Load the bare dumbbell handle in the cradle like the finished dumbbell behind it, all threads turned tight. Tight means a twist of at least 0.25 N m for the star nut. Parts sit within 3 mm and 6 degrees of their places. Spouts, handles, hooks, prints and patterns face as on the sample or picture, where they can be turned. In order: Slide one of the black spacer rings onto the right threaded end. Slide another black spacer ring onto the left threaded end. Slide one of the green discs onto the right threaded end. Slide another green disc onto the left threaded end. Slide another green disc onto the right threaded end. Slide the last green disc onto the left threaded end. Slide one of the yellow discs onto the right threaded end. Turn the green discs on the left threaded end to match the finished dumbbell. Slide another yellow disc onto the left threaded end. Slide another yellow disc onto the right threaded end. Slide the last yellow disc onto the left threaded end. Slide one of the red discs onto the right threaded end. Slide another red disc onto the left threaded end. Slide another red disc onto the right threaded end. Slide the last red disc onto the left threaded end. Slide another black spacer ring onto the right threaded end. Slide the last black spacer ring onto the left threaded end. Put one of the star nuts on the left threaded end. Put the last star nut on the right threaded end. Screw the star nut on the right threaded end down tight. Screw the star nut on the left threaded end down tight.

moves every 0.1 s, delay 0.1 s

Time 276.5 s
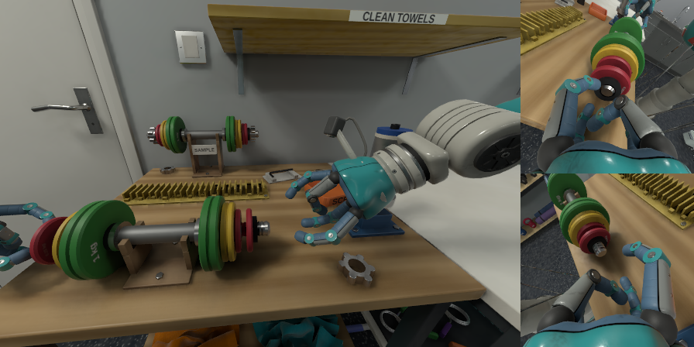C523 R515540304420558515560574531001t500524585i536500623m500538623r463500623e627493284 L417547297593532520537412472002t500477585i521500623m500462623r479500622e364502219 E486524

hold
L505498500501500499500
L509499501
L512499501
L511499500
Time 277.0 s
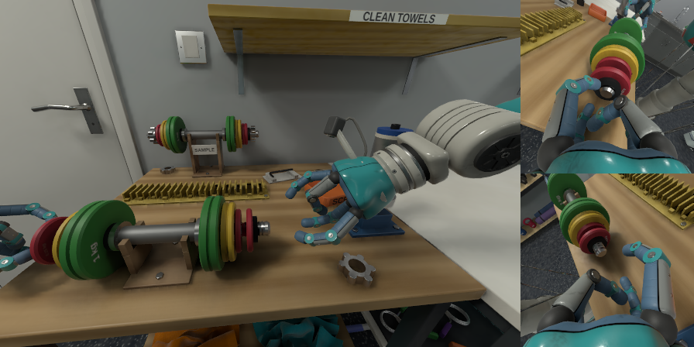C523 R515540304420558515560574531001t500524585i536500623m500538623r463500623e627493284 L419547297593531520536412471002t500477585i521500623m500462623r479500622e364503220 E486524

L506499500
hold
hold
hold
Li507500500r494500500
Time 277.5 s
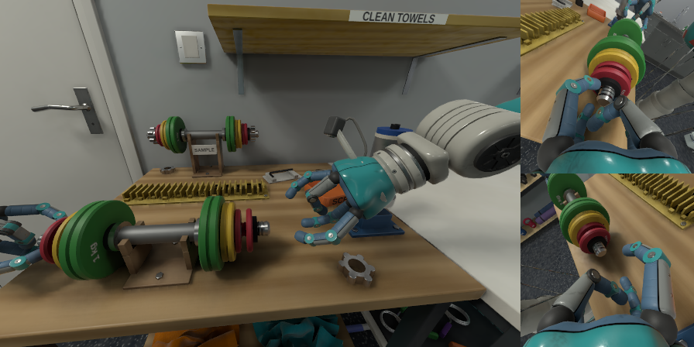C523 R515540304420558515560574531001t500524585i536500623m500538623r463500623e627493284 L421547297593531520536411471002t500477585i521500623m500462623r479500622e364503220 E486524

Li506500499r494500499
hold
Li508500500r492500500
Li510500500r490500501
Li509500501r490500501
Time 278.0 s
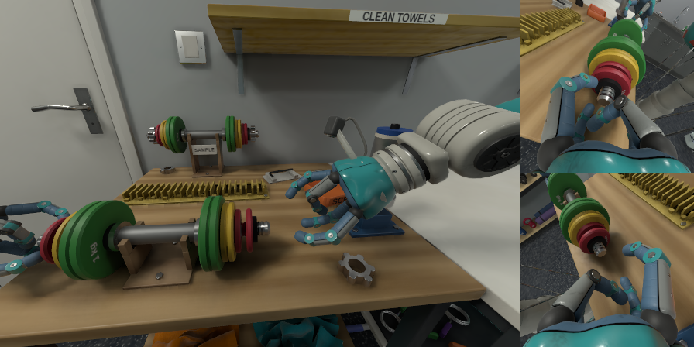C523 R515540304420558515560574531001t500524585i536500623m500538623r463500623e627493284 L421547297593531520536412471002t500477585i529500622m500462623r472500621e364503220 E486524

Lr493500501
hold
hold
hold
hold
L495499499
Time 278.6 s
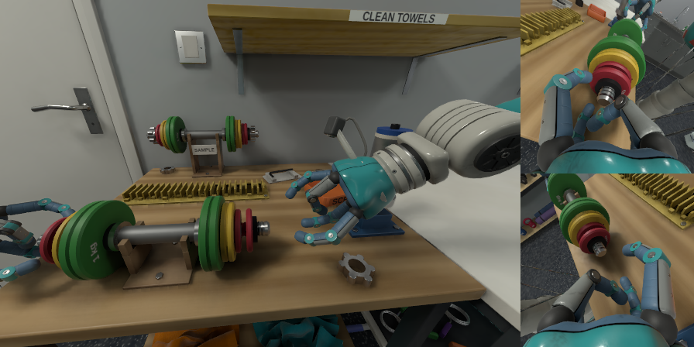C523 R515540304420558515560574531001t500524585i536500623m500538623r463500623e627493284 L421547297593531520536411471002t500477585i536500623m500462623r464500623e364503220 E486524

L489499498
L482499498
L477498498
L478491498
L482484498
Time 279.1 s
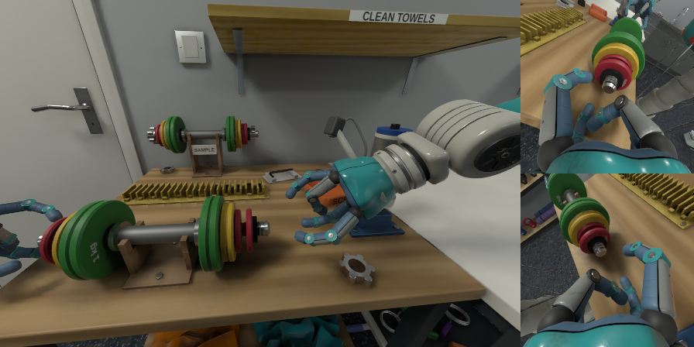C523 R515540304420558515560574531001t500524585i536500623m500538623r463500623e627493284 L412547296593531520536411471002t500477585i536500623m500462623r464500623e363502219 E486524

L488483498
L493487499
L497492499
hold
hold
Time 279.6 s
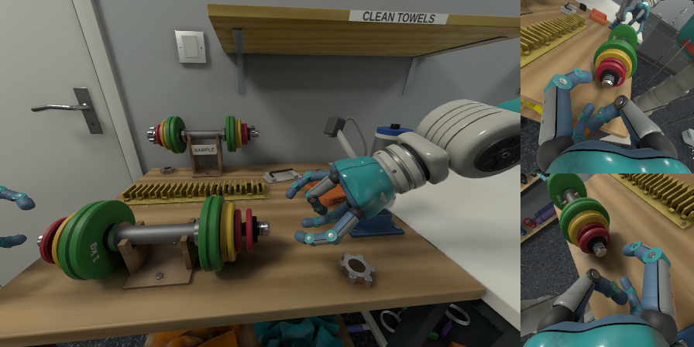C523 R515540304420558515560574531001t500524585i536500623m500538623r463500623e627493284 L407540296593531520536412471002t500477585i536500623m500462623r464500623e362498217 E486524

hold
hold
R498498500500499501500 L499499498 B500500499
B500500496
R498499499500499500500 L498498497500499500500 B500500492
R498499498 L498498496 B501500488
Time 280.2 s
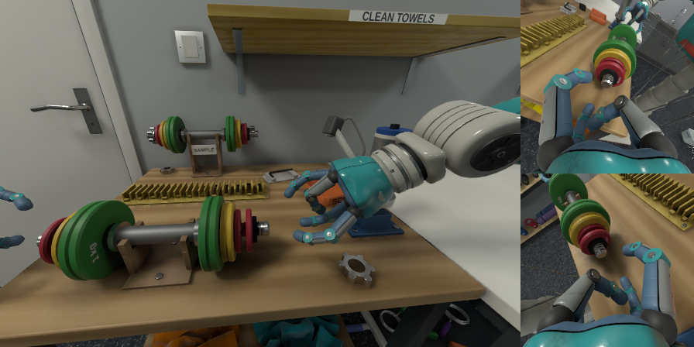C523 R514540304419558514559574532001t500524585i536500623m500538623r463500623e626493284 L407541295593531521536411471002t500477585i536500623m500462623r464500623e362498216 E486524

R497498498 L498498494500499500500 B501500486
R496499499500498500500 L496499493500498500500 B501499484
R494499499500497500500 L494499490500498500500e496493490 B501498482
R492498499500497500500 L493499488500497500500 B501498481
R490498499500497500500 L492499487500496500500 B501497480
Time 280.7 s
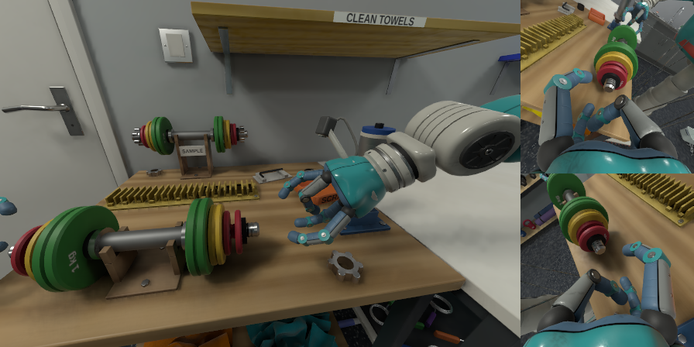C523 R511540304419558511558574534001t500524585i536500623m500538623r463500623e624493287 L404540291592531524538411473002t500477585i536500623m500462623r464500623e360496212 E486524

R489499499501497500500 L491499485500496500500 B501496478
R489499499500496500500 L491498484500496500500 B501495477
R488499499500496500500 L491498483500496500500 B502494478
R487498499500495500500 L490499482500496500500 B502494478
R487499499500495500500 L490500481500496500500 B501493479
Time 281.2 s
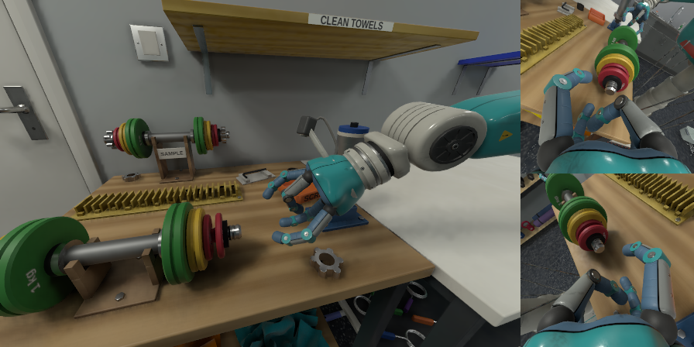C523 R504540303419558505555574538001t500524585i536500623m500538623r463500623e618493292 L399540283589532531540412476002t500477585i536500623m500462623r464500623e357491201 E486524

R486498498500495500500e486496512 L490499480500495500500 B501492479
R488498496500496500500e487495511 L491498480500495500500 B501491478
R489499498500496500500e488497509 L492499482500496500500 B501490481
R489499498500496500500 L493499483500496500500 B501490481
R489499498501496500500 L494498483500496500500 B501489483
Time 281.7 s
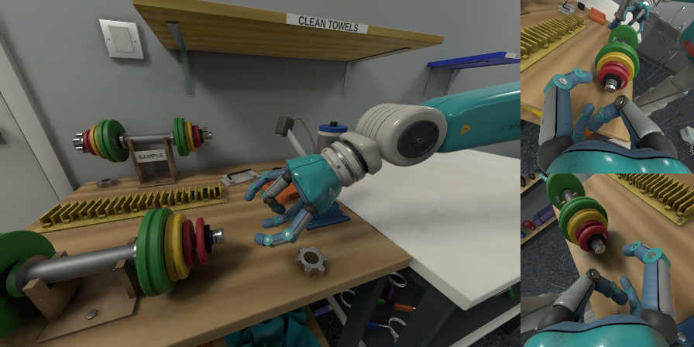C523 R497540302418558498552574542001t500524585i536500623m500538623r463500623e611492298 L394541273586532539542412480002t500477585i536500623m500462623r464500623e357485191 E486524

R490498497501496500500 L495498484500497500500 B501488485
R491498497500497500500 L495499486501497500500 B501487487
R493499498500497500500 L496499487500497499500 B501487489
R494498498 L497499489500498499500 B501486491
R495498498500498500500 L498498492500498500500 B501486494
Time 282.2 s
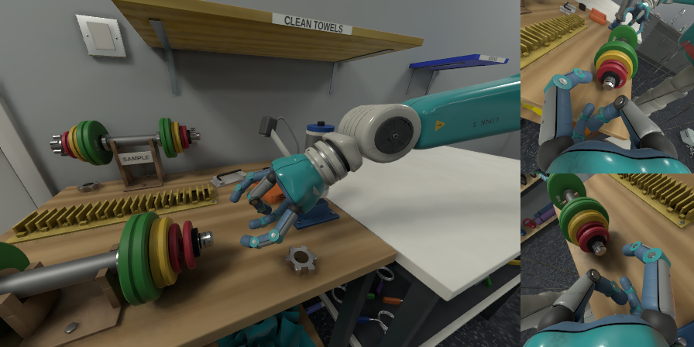C523 R493540302419558494549574546001t500524585i536500623m500538623r463500623e607492301 L392541266584532543542411482002t500477585i536500623m500462623r464500623e357481186 E486524

R496499499 L498498493
R497499499500499500500 L498499494500499500500
R498499499500499500500 L499499495
L499499497500499500500
R499499499
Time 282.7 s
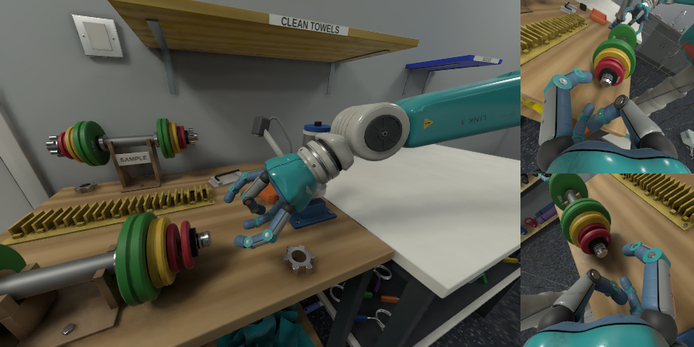C523 R491540301419558492548574547001t500524585i536500623m500538623r463500623e604491302 L391541263583532546543411483002t500477585i536500623m500462623r464500623e357478184 E486524

hold
hold
hold
hold
Lm500507501 B500500500
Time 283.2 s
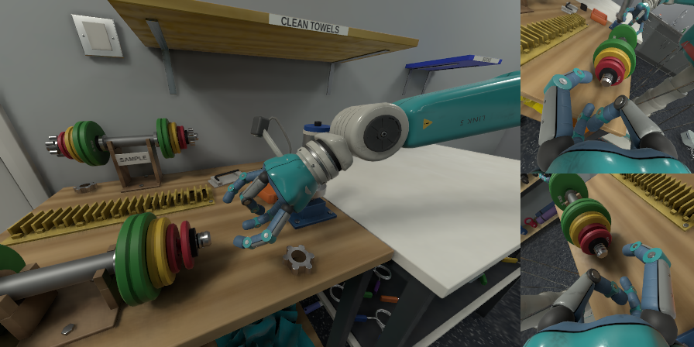C523 R491540301419558492548574547001t500524585i536500623m500538623r463500623e604491302 L391541263583532546543411483002t500477585i536500623m500462623r464500623e357478184 E486524

Lm500506502
hold
L500499499m500506501
Lm500506501
Lm500506501
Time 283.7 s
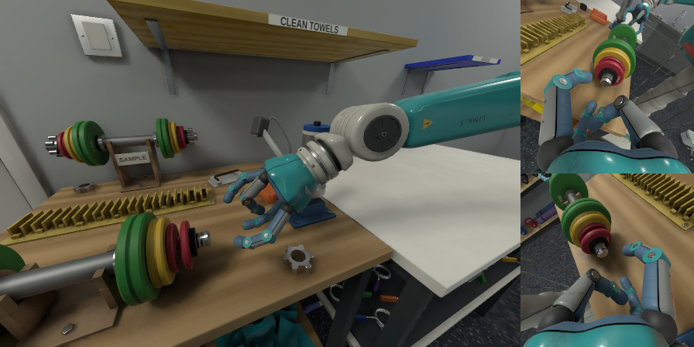C523 R491540301419558492548574547001t500524585i536500623m500538623r463500623e604491302 L391541263583532546543411483000t500477585i536500623m500470625r464500623e357478184 E486524

Lm500506501
Lm500507500
Lm500508500
Lm500508499
Lm500509498
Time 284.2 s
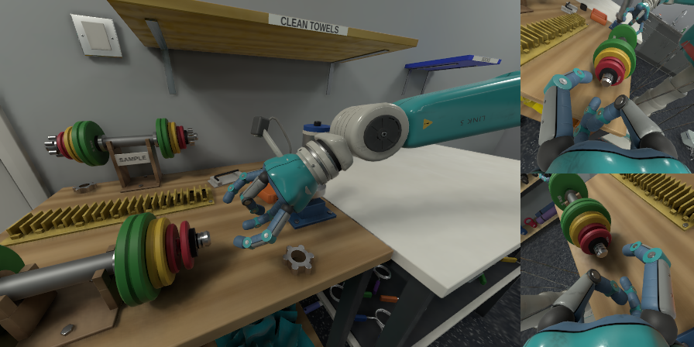C523 R491540301419558492548574547001t500524585i536500623m500538623r463500623e604491302 L390541263583532546543411483000t500477585i536500623m500479626r464500623e357478184 E486524

Lm500509498
L500498500500500501500m500509498
R501499499502499498500 L499498503502502504500
R502499498504499494500 L497498508504504509500
R505499497507498490500 L495499516507507516500
